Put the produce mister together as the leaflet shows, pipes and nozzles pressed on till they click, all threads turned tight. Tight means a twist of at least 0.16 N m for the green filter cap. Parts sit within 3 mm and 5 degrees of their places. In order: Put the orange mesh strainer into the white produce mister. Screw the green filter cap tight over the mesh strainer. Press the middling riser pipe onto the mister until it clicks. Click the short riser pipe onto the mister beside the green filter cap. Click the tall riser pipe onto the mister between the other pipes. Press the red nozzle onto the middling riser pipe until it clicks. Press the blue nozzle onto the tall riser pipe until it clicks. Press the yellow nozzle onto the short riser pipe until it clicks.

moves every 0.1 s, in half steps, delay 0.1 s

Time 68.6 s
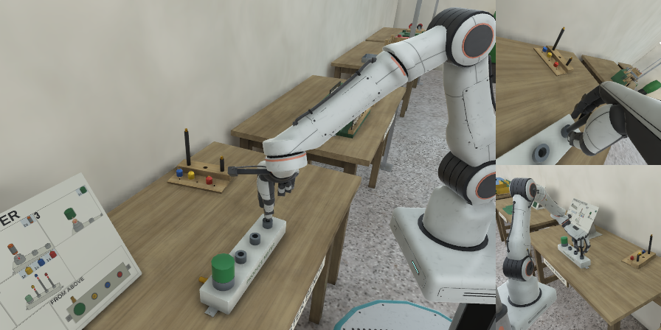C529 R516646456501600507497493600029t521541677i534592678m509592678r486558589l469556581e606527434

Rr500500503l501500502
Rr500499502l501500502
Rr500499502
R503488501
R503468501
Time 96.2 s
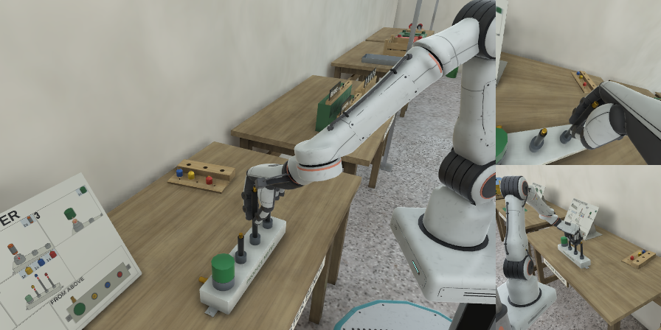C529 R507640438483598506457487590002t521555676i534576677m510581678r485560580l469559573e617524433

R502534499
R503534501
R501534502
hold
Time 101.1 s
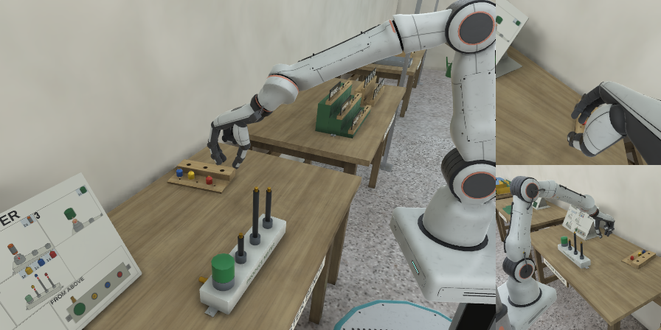C529 R487625486493600505411492546030t521541676i534592678m509592678r486557594l469556584e615524447

R480534553504476502500
R481534555505478501500
R479534556504478500500
R478536554504476500500
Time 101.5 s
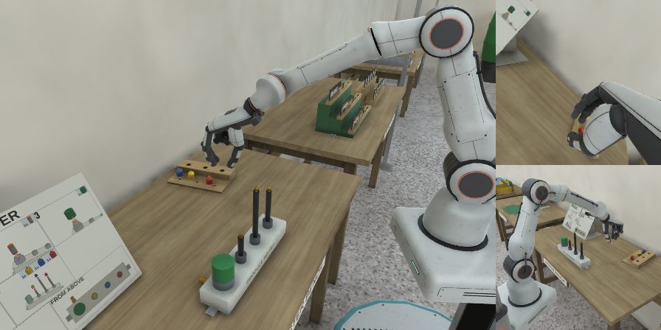C529 R482632499493599508404491528030t521541676i534592678m509592678r486557594l470555585e607528454

R476542558503474501500
R474548566505474501500
R471554573505474501500
R470556575503476501500
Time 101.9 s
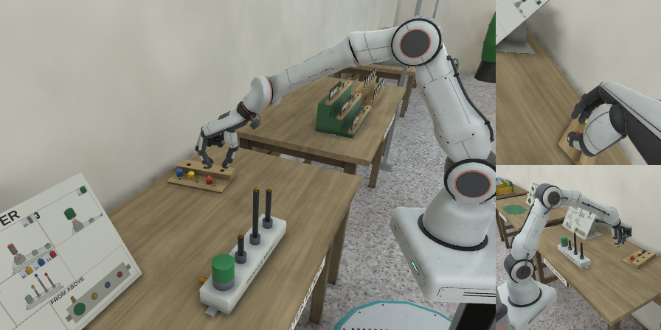C529 R476640512493599510401492509030t521541676i534592678m509592678r486557594l470555585e597535464

R471554570503480501500
R477550560504488502500
R483544542502494503500
R490534527
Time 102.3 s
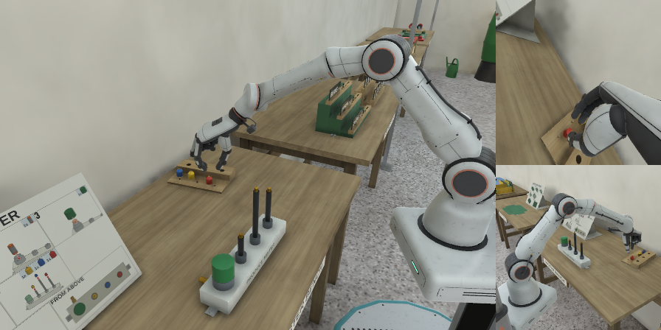C529 R470652527493599511400493494030t521541676i534592678m509592678r486557594l470555585e587548475

R495526512
hold
hold
hold
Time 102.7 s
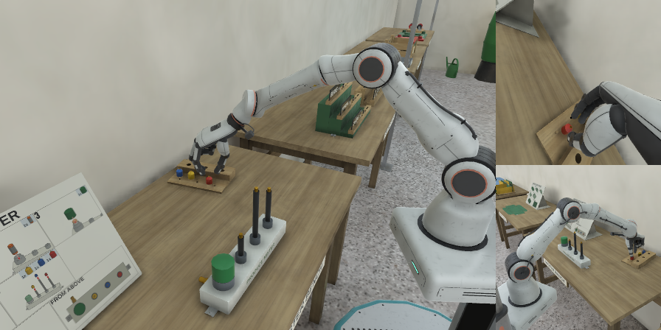C529 R468658531492599511401492493030t521541676i534592678m509592678r486557594l470555585e584552479

hold
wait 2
R501498497
hold
R502498496
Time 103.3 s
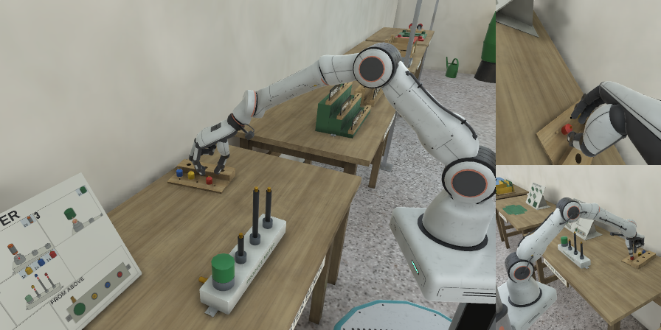C529 R468658531491599511401492493030t521541676i534592678m509592678r486557594l470555585e584552478

hold
hold
R500502500500496500500
R497510499500494500500
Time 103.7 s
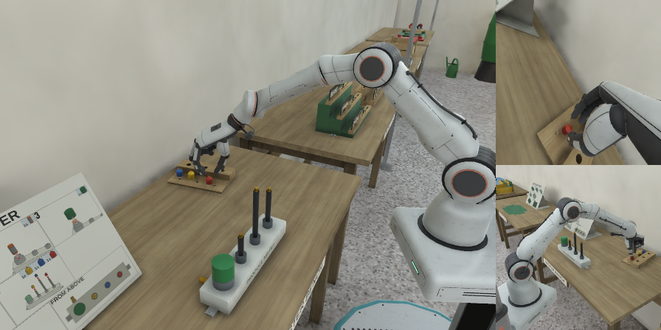C529 R468658530491599512401492493030t521541676i534592678m509592678r486557594l470555585e584552478

R500524500500496500500
R502532499
R502528499
R502520499t500502500i500499500m500497500
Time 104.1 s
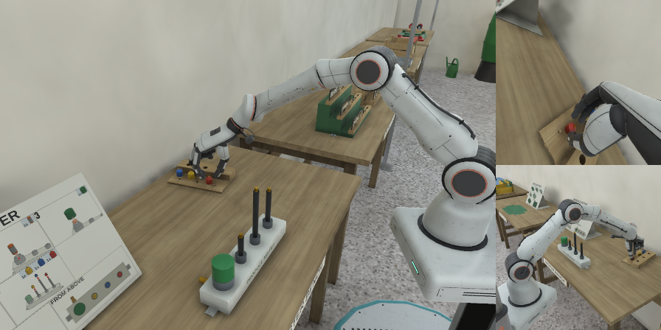C529 R468662531491599511401492490030t521541676i534592678m509592678r486557594l470555585e582554480

R502512499t500504500i500497500m500495500
R502504499i500497500m500495500
Rt500503500i500496500m500495500
Rt500503500i500496500m500495500
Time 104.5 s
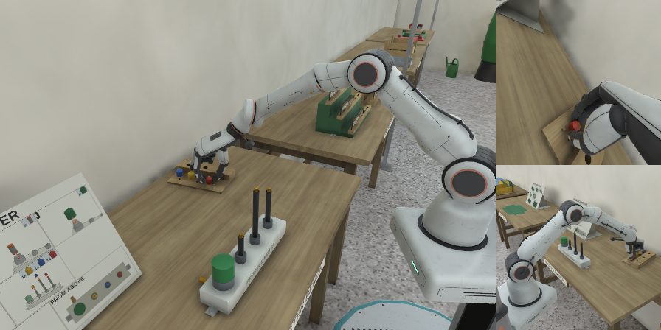C529 R468666531491599511401492490023t521544676i534589678m509588678r486557594l470555585e581556480

Rm500495500
R502498499t500498500i500496500m500500499
Ri500496500
Ri500496500
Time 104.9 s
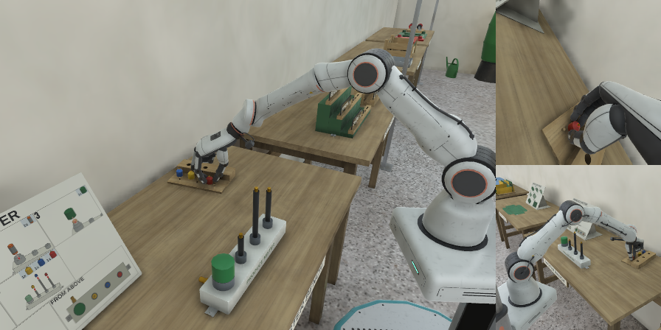C529 R468666531491599511401492490019t522545677i534585678m509584678r486557594l470555585e581556480

Ri500496500
Ri500496500
R502494499t500503500i499500500
R502480499t501508498i499499499m500498499r500500497l500501497
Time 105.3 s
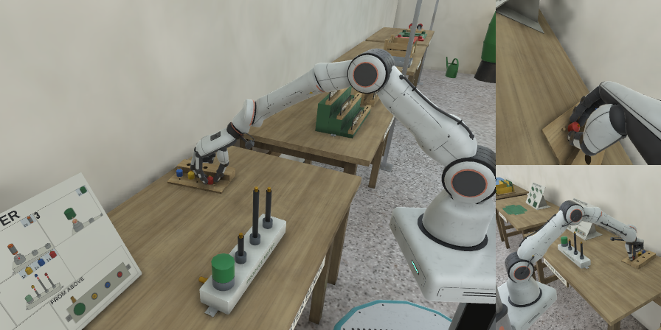C529 R468666531491599511401492490019t521542676i534581678m509585677r486557594l470555585e581556480

R504462495r500500496l501500496
R513442483i499496499m500497500r500500496l501501496
R524430465t500506499i499495498m500497499r500500496l501501496
R535428445t500508499i499494498m500496499r500500496
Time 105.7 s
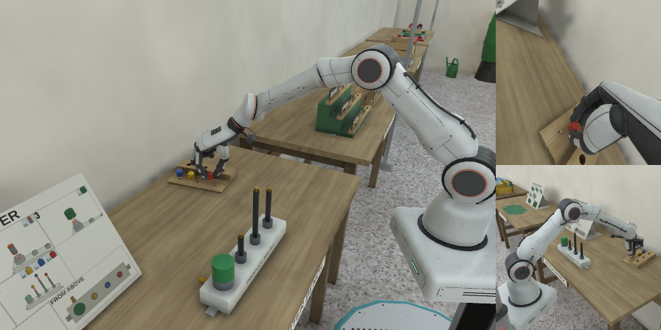C529 R469659529491599511401492491017t522546676i534582678m509584677r486557590l470556581e584552478

R546432429t501510498i499494498r500501496l500501497
R552440419t501512497i499494498m499496498r500501496l500501497
R556444417t501513496i499493498m499495498r500501496l500501497
R554450415498498497500m499494498r500501496l500501497
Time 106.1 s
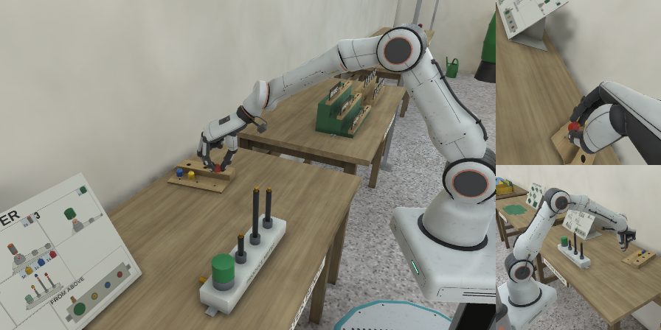C529 R477644516490599512401491491015t521546676i534581678m509584677r486558585l470557577e595538468

R556452414498496497500t502514496i498492497m500494498l500501497
R556454414499494498500r499501497
R558454413499490498500
R558456413498488497500r499502499l500501499
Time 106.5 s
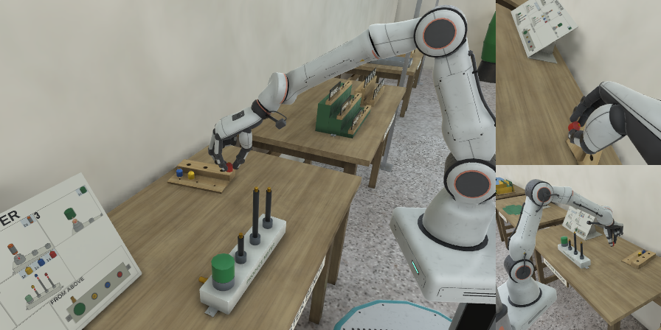C529 R489634498490599512401491489015t521546676i533581678m509583677r486558581l469559573e610527456

R558458413498488497500
R558460413498488497500
R559460410498486497500i499492498r500502499
R558464413496488498500
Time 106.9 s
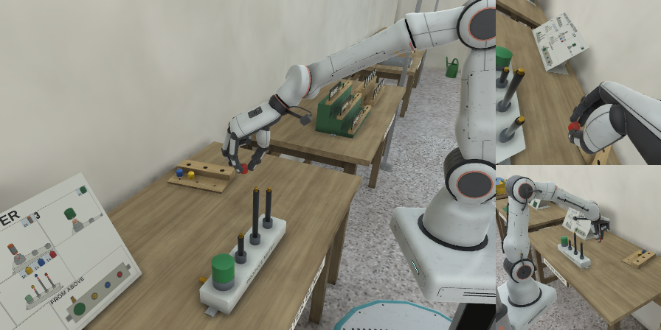C529 R501625479489599511402491480015t521546676i533581678m509583677r485560580l469560572e626521447

R555468417497490499500
R550474427
R539484440498496497500
R524500463
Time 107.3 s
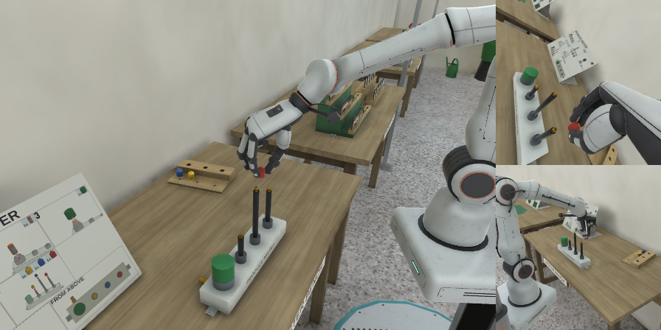C529 R512618461488599510404491474014t521546676i534581678m509583677r486561579l469560572e643520440

R512514481
R505512493
R503506498t501509498i499494498m500496498
hold
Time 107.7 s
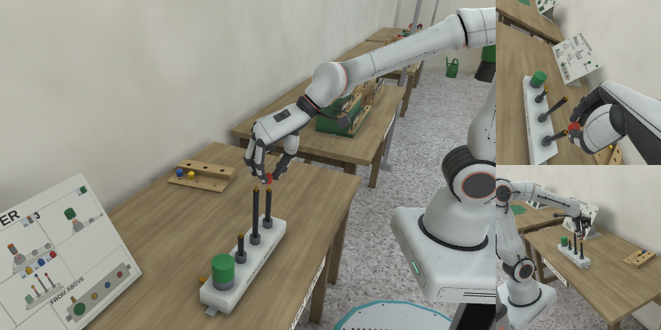C529 R516620456489599510404492473014t521546676i534581678m509583677r486561579l469560572e646520439

hold
Rm500496499
hold
hold
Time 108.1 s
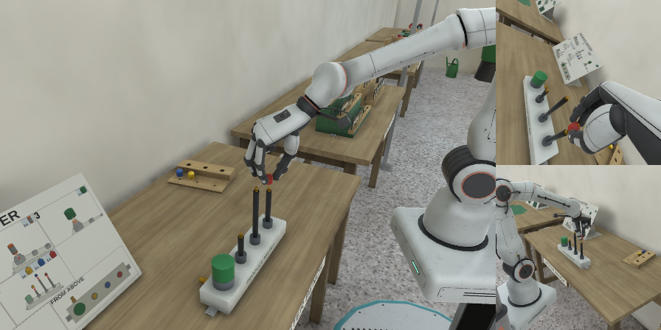C529 R516620456489599509404492473015t521546676i534580678m509583677r486561579l469560572e646520439

R499500503
hold
hold
hold
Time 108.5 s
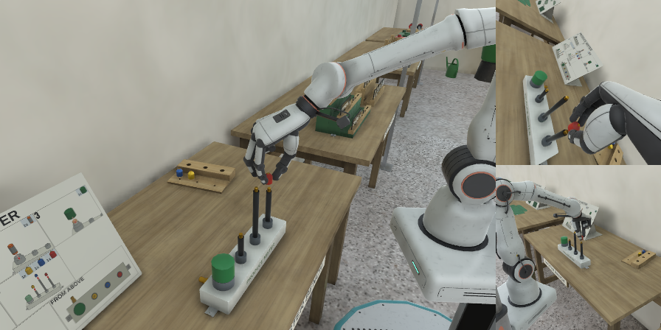C529 R516620456489599509404492473015t521546676i534580678m509583678r486561579l469560572e645520439

R504504500501500502500
R509512499502500503500
R507516500
R503514501
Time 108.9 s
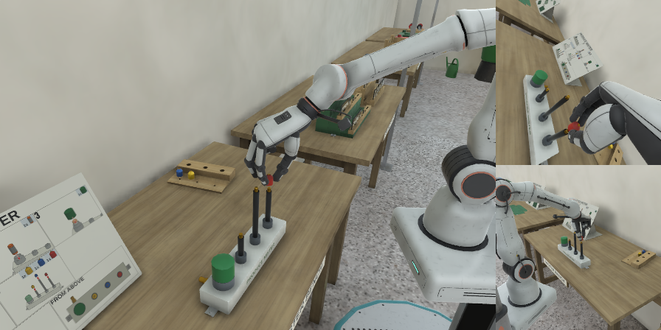C529 R516621456488599510404491473015t521546676i534580678m509583678r486561579l469560572e646520439

R501514502
R501512502
R503512501
R502510499
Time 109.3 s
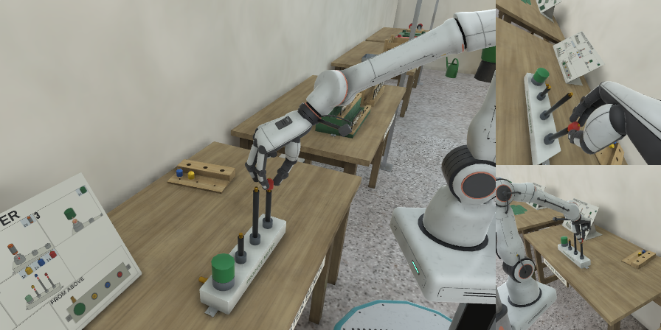C529 R517624456488599510404491473015t521546676i534580678m509583678r486561579l469560572e645520439

R500508500t501510497
Rt502512497i498494498m499495498
Rt502513496i498493497m499494497
Rt502514496
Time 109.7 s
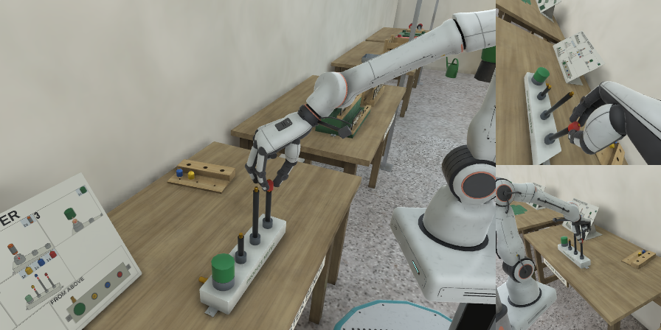C529 R517625456488599510404491473015t521546676i534580678m509583677r486561579l469560572e645520439

R503506501t502518495i498491497m500492497l501499501
R501512502t504530490i497485495m500487495r500499501
R500520500t505537486i496482493m499484493
R500524500t504537485i496481492m499484492
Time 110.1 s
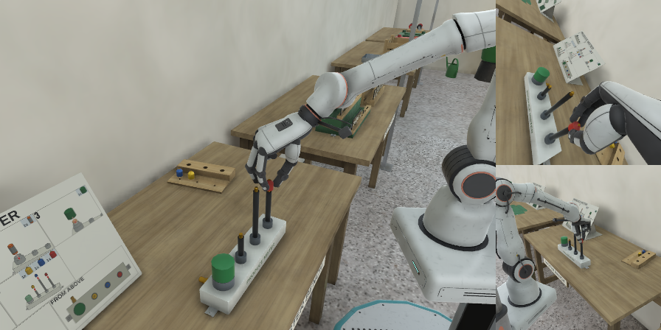C529 R517625456488599510404491473014t521546676i534580678m509582677r486561580l469559572e645520439

R502524499t505538485i496481492m499483492r500501499
R501528502
R500532500t504538485l500501499
hold
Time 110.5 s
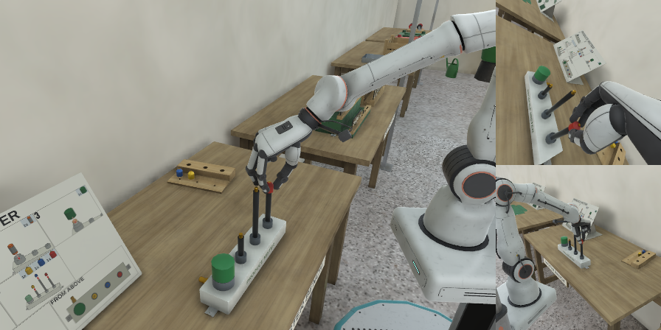C529 R517627456487599510404491473012t521547676i534579678m508582677r486561580l469559573e644520440

hold
R500526500
hold
R500524500
R500516500
R501506502
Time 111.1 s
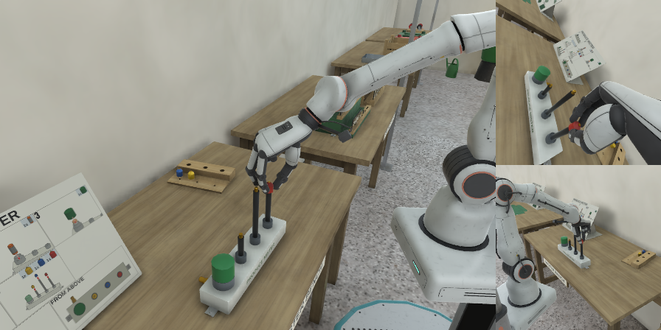C529 R517627456487599510404490473012t521547676i534579678m508582677r486561579l469560572e644520440

R500498500
R500492500
R500492500
Rt504534487i496483494m499485493
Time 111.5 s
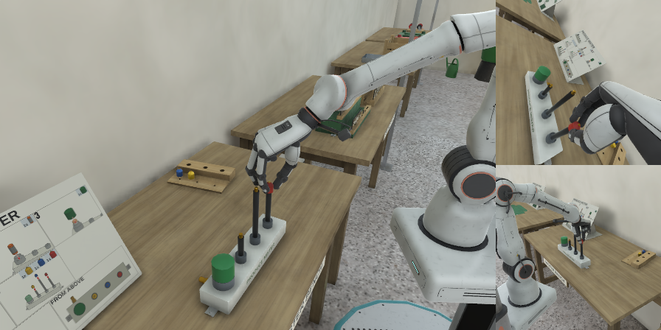C529 R517627456488599510404491473012t521547676i534579678m508582677r486561579l469560572e644520440

Rt504538485i496482493m499483492
Ri496481492
hold
R501500502
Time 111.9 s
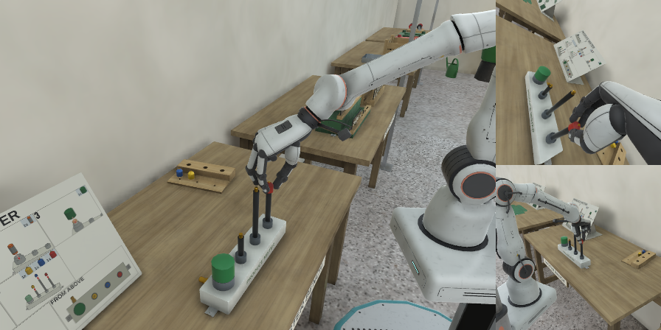C529 R517627456488599510404491473012t521547676i534579678m508582677r486561579l469560572e644520440

R501506502t503529490i496486495m500487494
Rt501510497i499496498m500496498
Rt500499500i500501500m500501500
Rt500499500i500501500m500501500
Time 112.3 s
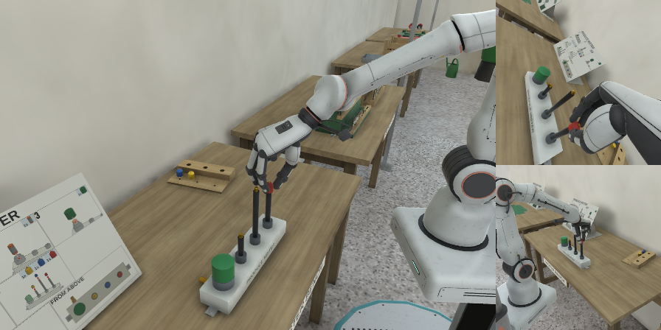C529 R517627456488599510404491473013t521547676i534580678m508582677r486561579l469560572e644520440

Rt500499500i500502500m500502500
Rt500499500i500502500m500502500
Rt500495500i500507500m500506500r500499502l500499502
Rt500493500i500512500m501507500r500500505l501496504
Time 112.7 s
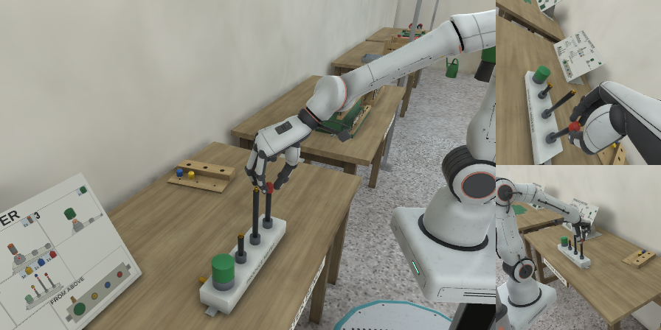C529 R517627456488599510404491473018t521544676i535582678m508585677r486561579l469560572e644520440

Rt500495500i499509500r500499506l501497507
Rt501500500r500495506l502497506
Ri499500500r500496506l501499507
R500500500t500502500r500499506l501500505
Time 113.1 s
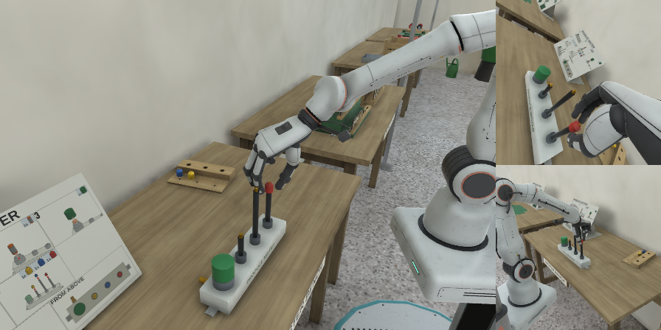C529 R517628456488599510404491473032t521539676i534593678m509592678r486557587l470555579e644520440

Rr500501505
Rr500500503l500500502
hold
R503496501m500501500
R503482501
